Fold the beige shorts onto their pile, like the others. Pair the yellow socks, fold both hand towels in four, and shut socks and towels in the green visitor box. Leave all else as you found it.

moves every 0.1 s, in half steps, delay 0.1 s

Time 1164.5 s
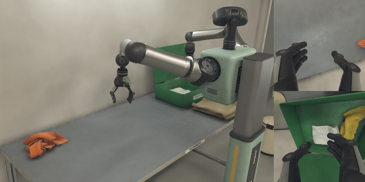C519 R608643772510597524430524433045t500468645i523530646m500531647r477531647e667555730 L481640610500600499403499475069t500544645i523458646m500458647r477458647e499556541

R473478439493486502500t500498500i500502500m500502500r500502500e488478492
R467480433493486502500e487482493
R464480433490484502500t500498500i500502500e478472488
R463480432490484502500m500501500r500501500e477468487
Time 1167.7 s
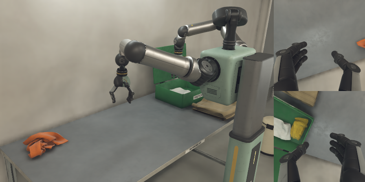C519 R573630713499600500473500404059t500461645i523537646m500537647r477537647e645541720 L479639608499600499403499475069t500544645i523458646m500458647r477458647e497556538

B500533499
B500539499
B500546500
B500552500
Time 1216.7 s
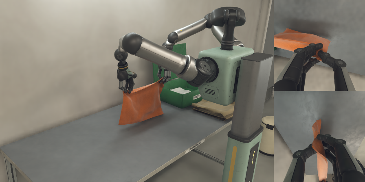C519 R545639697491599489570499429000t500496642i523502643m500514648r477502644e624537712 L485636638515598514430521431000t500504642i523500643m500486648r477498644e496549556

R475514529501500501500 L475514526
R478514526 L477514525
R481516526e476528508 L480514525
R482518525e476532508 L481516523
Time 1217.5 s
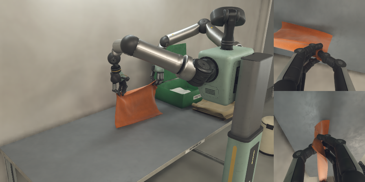C519 R535647707490599490570500429000t500496642i523502643m500514648r477502644e615547713 L475644648515598514430521431000t500504642i523500643m500486648r477498644e493555570

R480530525e470540502 L479530522
R480530525 L480530525
R482532525 L480530525
R482532525e470540497 L481530523
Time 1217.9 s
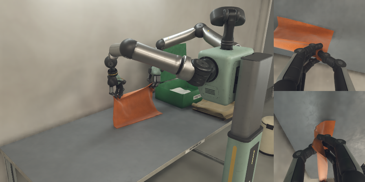C519 R530654713490599490570499429000t500496642i523502643m500514648r477502644e609554713 L470651654515598514430521431000t500504642i523500643m500486648r477498644e492560578

R481532523e470546497 L481530520
R482530522e470542494 L481530520500500500500
R484530520 L482530519
R485526519 L484526517
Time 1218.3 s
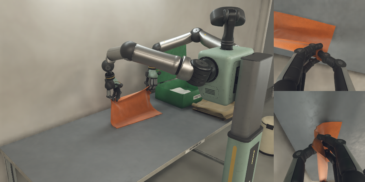C519 R525661718490599489570499429000t500496642i523502643m500514648r477502644e604562712 L465658658515598514430521431000t500504642i523500643m500486648r477498644e493565586

R488524519e474536489 L486524515
R489522517e476540491 L489522514e504536537
R491518513e478536491 L491518513
R493516510 L492516509
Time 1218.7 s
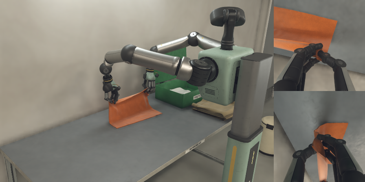C519 R521666721490599489570499429000t500496642i523502643m500514648r477502644e600568711 L462664662515598515430521431000t500504642i523500643m500486648r477498644e493570592

R497510506 L496510504
R502504504 L500504503
hold
hold
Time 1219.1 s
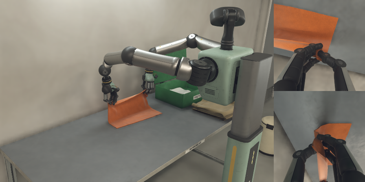C519 R521668722490599489570500429000t500496642i523502643m500514648r477502644e599570710 L460665663515598515430521431000t500504642i523500643m500486648r477498644e494572593

R503498500
R503498500501500499500
L501498499
hold
hold
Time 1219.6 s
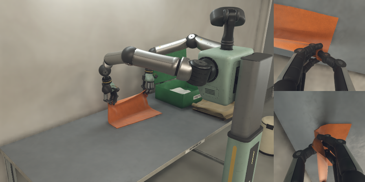C519 R520668722491599490570499429000t500496642i523502643m500514648r477502644e598570710 L460666663515598515430521431000t500504642i523500643m500486648r477498644e494572594

R508500494503500503500 L507500496
R514504488507500504500 L510502490
R521508478510502504500 L515506484
R526510469510502504500 L516510480
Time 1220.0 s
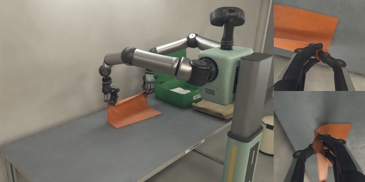C519 R522669721489599494570503429000t500496642i523502643m500514648r477502644e601569712 L461666662515598515430521432000t500504642i523500643m500486648r477498644e493572591

R531512464511502505500 L518516475
R531514464511500505500 L519518474
R531516464510500504500t500509495 L520518475
R529518464507502504500 L519520477
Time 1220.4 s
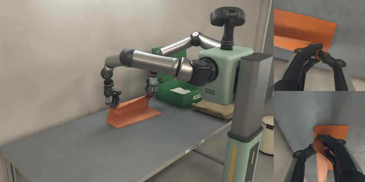C519 R528672713486599502569512429000t500496643i523502643m500514648r477502644e607567716 L465670657515598515430521431000t500504642i523500643m500486648r477498644e491573584

R526520467504500501500 L519522477
R526524469 L518524478
R526526472 L516526477
R525526474 L516530477
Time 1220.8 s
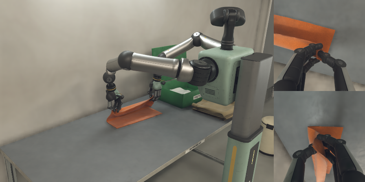C519 R533677707485599505569515429000t500496643i523502643m500514648r477502644e608569718 L468676652515598515430521432000t500504642i523500643m500486648r477498644e489576579

R520526475 L515530481
R520528475500502500500 L512530484
R519528480503504503500 L511530486
R515526484506504505500 L509530487499498501500
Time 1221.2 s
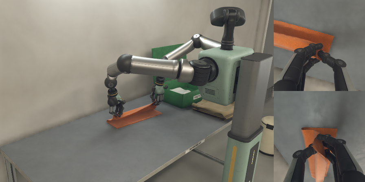C519 R537684701485599506569515429000t500496643i523502643m500514648r477502644e608573719 L471683648515598514430521431000t500504642i523500643m500486648r477497644e489580576

R515528484510506507500e490516496 L510528490497500503500
R514526485512508508500e486512492 L508528491497500503500
R511520488512508508500e491510495 L505520494497500503500
R508514491509506508500 L505514494
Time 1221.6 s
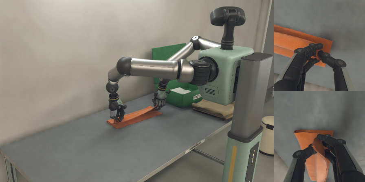C519 R539690698480597514564524427000t500496643i523502643m500514648r477502644e606576718 L472690646514598513430519431000t500504642i523500643m500486648r477497644e488583576

hold
hold
L501498499
hold
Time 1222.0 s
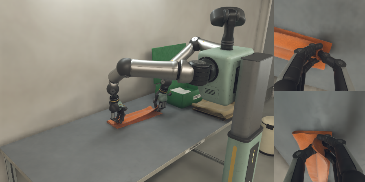C519 R540691698477596517562527426000t500496643i523502643m500514648r477502644e606576718 L473691646513598512430518431000t500504642i523500643m500486648r477497644e488583576

hold
L501498501
R504500501 L500500503
R504502501 L499502504
R504502501 L497504503
R504502501 L494506503
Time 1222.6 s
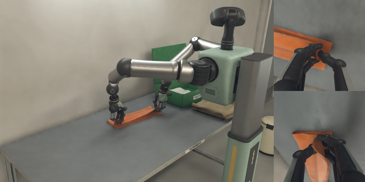C519 R540691698477596517562527426000t500496643i523502643m500514648r477502644e606577718 L472692647513598512430518431000t500504642i523500643m500486648r477497644e489584577

R504502501 L493506504
R506504500 L495506506
L495506506e505504521
R504502501 L497506503e501500520
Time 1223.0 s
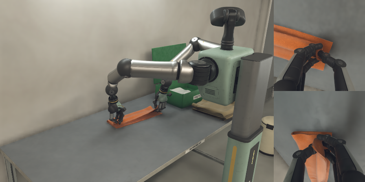C519 R540692698477596517562527426000t500496643i523502643m500514648r477502644e606577718 L470693648513598513430518431000t500504642i523500643m500486648r477497644e489585580

L497502500
R504500501 L497502500
hold
hold
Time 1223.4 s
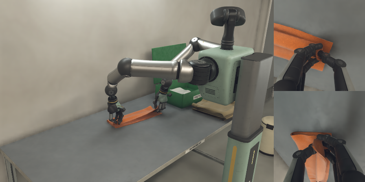C519 R540693698477596517562527426000t500496643i523502643m500514648r477502644e606577718 L470694649513598513430518431000t500504642i523500643m500486648r477497644e489584581

L500498494
R506498500t500507497i500501501m500488496r500499500 L498494493t500491496i500499500m500514495r500503499
R507498498t500498500i500506502m500494498r500505501 L497494492t500501500i500493502m500508497r500497501
R507496498t500494502i500507503m500496499r500507502 L498492490499498501500t500506502i500491503m500505498r500495502
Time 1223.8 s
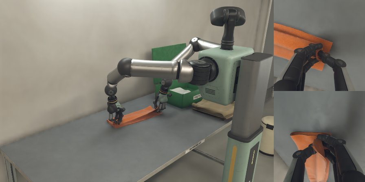C519 R540693697477596517562527426001t500495643i523504644m500514648r477504645e606577718 L469693648513598513430518431001t500504642i523498644m500485648r477495645e489584580

R508496497t500489502i500510503m500500499r500510501 L497494489t500511503i500488503m500501499r500491502
R508494494t500492502i500504502m500497499r500505501 L495494490t500508502i500493502m500505498r500495501
R508494494t500490501i500505501m500502499r500506500 L496496493t500510502i500494501m500501498r500493500
R507496493t500497500i500502500m500501499r500502500 L496496493t500506501i500498500m500502498r500497500
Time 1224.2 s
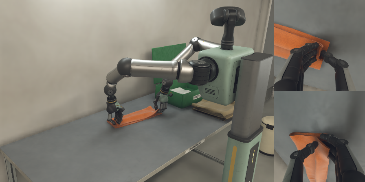C519 R541692697477596517562527426008t500486645i523511647m500512647r477512647e607577718 L468693646513598512430518431009t500514645i523488647m500487647r477487647e489583579

R507498493t500496500i500505500m500505500r500504500 L496498493t500509501i500496500m500498499r500496500
R510498493t500499500i500502500m500502500r500501500 L496496493t500502500i500498500r500499500
R510496493t500496500i500505500m500505500r500505500 L497496492t500503499i500495500m500494500r500497500
R510496493t500493500i500507500m500507500r500507500 L497496492t500499499i500498500m500497500r500499500
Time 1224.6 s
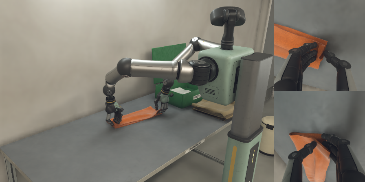C519 R543692695477596517562527426015t500483645i523515647m500515646r477515647e607577718 L466692645513598512430518430017t500519646i523485647m500485646r477484647e489583578

R511498491t500490500i500510500m500510500r500510500 L497498492t500503500i500495500m500495501r500496500
R512500490t500491500i500509500m500509500r500509500 L494496492t500506500i500493500m500493501r500493500
R514500488 L494496492t500509500i500490500m500490501r500490500
R515500487r500503500 L496496493t500511500i500489500m500489500r500489500
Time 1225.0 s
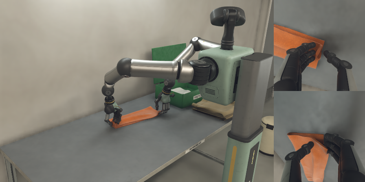C519 R545692693477596517562528426034t500474645i523525647m500525646r477525647e607577718 L465692643513598512430518431028t500524645i523478647m500478647r477478647e489583577

R517500485 L497496492
R517500485 L497496492i500495500
R517500485 L497496492
R515500487 L497494492m500499500
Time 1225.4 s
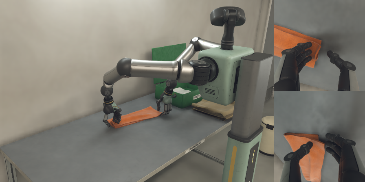C519 R548692690477596517562528426036t500472645i523526647m500526646r477526647e607577719 L463692641513598512430518431044t500531645i523470647m500470647r477470647e488583576

R514500488 L497494492
R514498488 L497494492
R515490490 L495486490
R517480491 L497474489
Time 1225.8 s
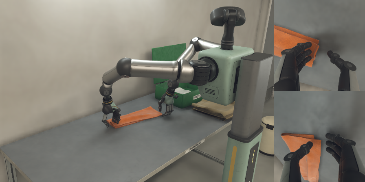C519 R551692688477596517562528426036t500472645i523526647m500526646r477526647e607577719 L462690639513598512430518430044t500532645i523470647m500470647r477470647e488582574

R518464492 L500460486e497494480
R518452492e507464498 L499448483
R517444494 L498440482
R518440495 L499436483
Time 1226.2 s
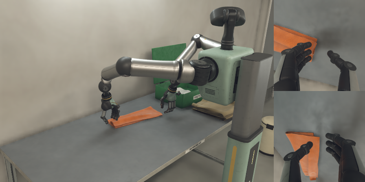C519 R554682686477596517562528427036t500472645i523526647m500526646r477526647e610569719 L461680636513598513430518431044t500532645i523470647m500470647r477470647e488578568

R518442498 L500438486
R516448498 L502446489
R510460498 L501458490
R508472500 L501472493
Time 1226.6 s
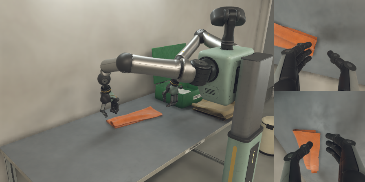C519 R557672686477596517562528427036t500472645i523526647m500526646r477526647e614562720 L461669633513598513430518431044t500532645i523470647m500470647r477470647e488573564

L503486497
R503494500
hold
hold
R503500500
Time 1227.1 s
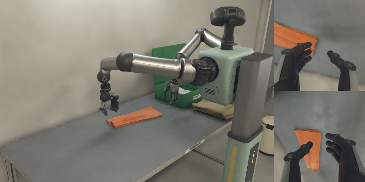C519 R557670686477596517562528427036t500472645i523526647m500526646r477526647e615561720 L461668633513598512430518430044t500532645i523470647m500470647r477470647e489573564

hold
L504496501
R504500501 L504496504
hold
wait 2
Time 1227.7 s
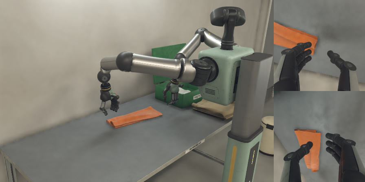C519 R557670686477596517562528427036t500472645i523526647m500526646r477526647e615561720 L461668634513598512430518430044t500532645i523470647m500470647r477470647e489573564

L503498500500508503500t500502500i500498500m500498500r500498500
L504500501500518503500t500501500i500499500m500499500r500499500
L504500504500522503500t500503500i500497500m500497500r500497500
L506500505500524503500t500501500i500499500m500499500r500499500
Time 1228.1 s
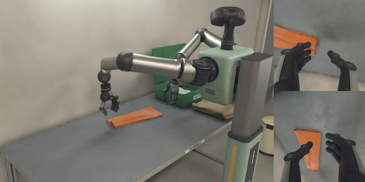C519 R557670686477596517562528427036t500472645i523526647m500526646r477526647e615561720 L461668634513599511423517438047t500533645i523469647m500469647r477469647e489572565

L507500507500526503500t500503500i500497500m500497500r500497500
L506502508500528503500t500501500i500499500m500499500r500499500
L506504508500532503500t500503500i500497500m500497500r500497500e502494532
L507506510500532503500t500501500i500499500m500499500r500499500e504490534
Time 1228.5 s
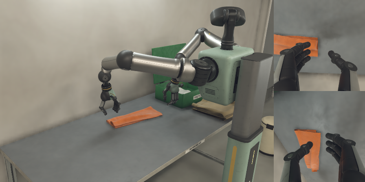C519 R557670686477596517562528427036t500472645i523526647m500526646r477526647e615561720 L462669635513599508412515456050t500535645i523467647m500467647r477467647e489571569

L507504513500534503500t500504500i500496500m500496500r500496500e504494534
L509506511499536504500t500501500i500499500m500499500r500499500e502504530
L510506512499536504500t500504500i500496500m500496500r500496500
L509508511500536503500t500502500i500499500m500499500r500499500
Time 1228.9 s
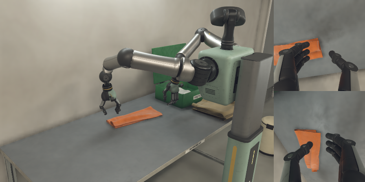C519 R557670686477596517562528427036t500472645i523526647m500526646r477526647e615561720 L463671638512599505403513480055t500537645i523464647m500464647r477464647e489570575

L507508513500538503500t500504500i500496500m500496500r500496500e502512527
L509508514502538504500t500501500i500499500m500499500r500499500e502514527
L510510515502538504500t500504500i500496500m500496500r500496500e504508528
L510510515499540504500t500502500i500499500m500499500r500499500
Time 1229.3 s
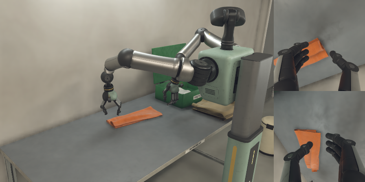C519 R557670686477596517562528427036t500472645i523526647m500526646r477526647e615561720 L464673641511599502401511509060t500539645i523462647m500462647r477462647e490572579

L510510512499540504500t500504500i500496500m500496500r500496500
L510510512500536503500t500502500i500499500m500499500r500499500e502516521
L510510512500536503500t500504500i500496500m500496500r500496500
L510512512500536503500t500502500i500499500m500499500r500499500
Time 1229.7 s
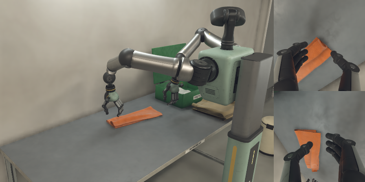C519 R557670686477596517562528427036t500472645i523526647m500526646r477526647e615561720 L466676644509600499407509537065t500542645i523459647m500459647r477459647e491573584

L509512514502534504500t500504500i500496500m500496500r500496500
L509512511502532504500t500502500i500499500m500499500r500499500
L509512508500532503500t500504500i500496500m500496500r500496500e503512520
L507512510500530503500t500502500i500498500m500498500r500498500
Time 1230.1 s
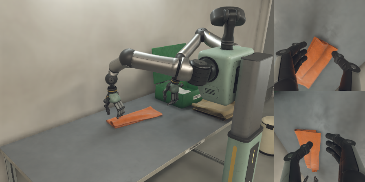C519 R557670686477596517562528427036t500472645i523526647m500526646r477526647e615561720 L467679646507600497419507559071t500545645i523457647m500457647r477457647e491574587

L506514508500528503500t500503500i500496500m500496500r500496500e503514517
L506514505500524503500i500498500m500498500r500498500e502520513
L507514504500522503500t500503500i500497500m500497500r500497500e500518508
L507514504500518503500
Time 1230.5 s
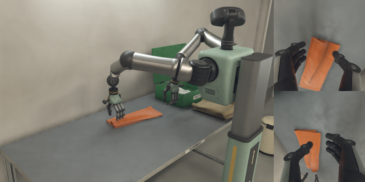C519 R557670686477596517562528427036t500472645i523526647m500526646r477526647e615561720 L467682648504600497432505573076t500548645i523454647m500454647r477454647e492577589

L509518503
L506522500500504500500
L506526500
L507526498
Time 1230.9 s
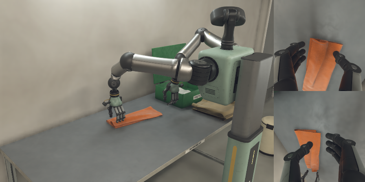C519 R557670686477596517562528427036t500472645i523526647m500526646r477526647e615561720 L468687648504600496436505576079t500549645i523452647m500453647r477453647e492580591

L506522497
L504514498
hold
L503500500
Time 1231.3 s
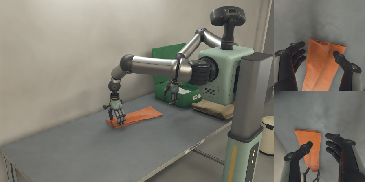C519 R557670686477596517562528427036t500472645i523526647m500526646r477526647e615561720 L469691648504600496436505576079t500549645i523452647m500453647r477453647e492582591

hold
hold
L504502498
L506506497
L504506496
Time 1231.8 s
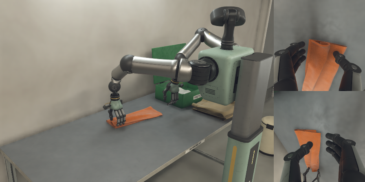C519 R557670686477596517562528427036t500472645i523526647m500526646r477526647e615561720 L469692648504600496436505576079t500549645i523452647m500453647r477453647e492583591

L504504496
L507502493
L508500491
L510498490
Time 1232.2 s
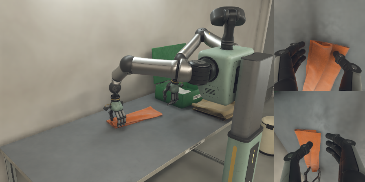C519 R557670686477596517562528427036t500472645i523526647m500526646r477526647e615561720 L470693647504600496435505576079t500549645i523452647m500453647r477453647e491583590

L514498488
L515498484
L516498483
L518498481
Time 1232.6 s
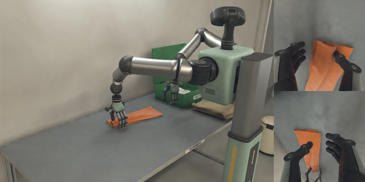C519 R557670686477596517562528427036t500472645i523526647m500526646r477526647e615561720 L473693644504600496436505576079t500549645i523452647m500453647r477453647e490582586

L519498480
L519498477
L522498477
L519498477
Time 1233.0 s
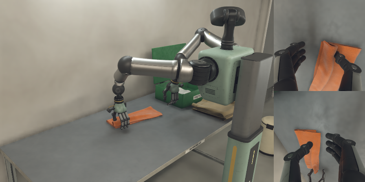C519 R557670686477596517562528427036t500472645i523526647m500526646r477526647e615561720 L477693639504600496435505576079t500549645i523452647m500453647r477453647e489582581

L521498478
L521498478
L521498478
L519498480
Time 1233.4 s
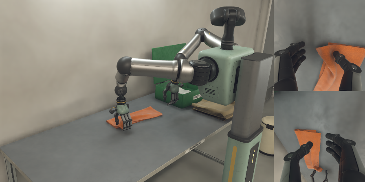C519 R557670686477596517562528427036t500472645i523526647m500526646r477526647e615561720 L480693635504600496436505576079t500549645i523452647m500453647r477453647e488581576

L518498481
L516498483
L515498484
L512496487
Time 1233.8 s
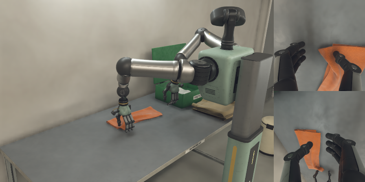C519 R557670686477596517562528427036t500472645i523526647m500526646r477526647e615561720 L484693631504600496436505576079t500549645i523452647m500453647r477453647e488581572

L511498488
L510498493
L507498496
hold
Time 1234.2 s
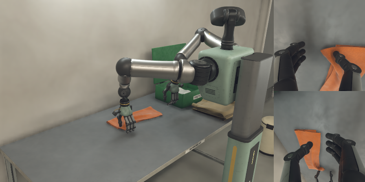C519 R557670686477596517562528427036t500472645i523526647m500526646r477526647e615561720 L485693629504600496436505576079t500549645i523452647m500453647r477453647e488581570

hold
Ri500501500 L503498500
Rt500493502i500511502m500507502r500510502
Rt500480504i500533503m500522504r500531503
Rt500462503i500561492m500536503r500562492
Rt500461499i500558486m500537499r500559487
